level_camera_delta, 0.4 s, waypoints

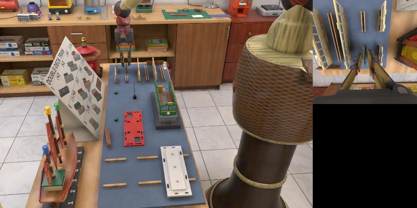R -157 648 1369, 1 100 0, -100 1 -10, 18. Base. Camera 711, 1 56 83, 100 -1 0

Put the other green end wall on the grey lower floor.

R501504500501500501482 B500500500
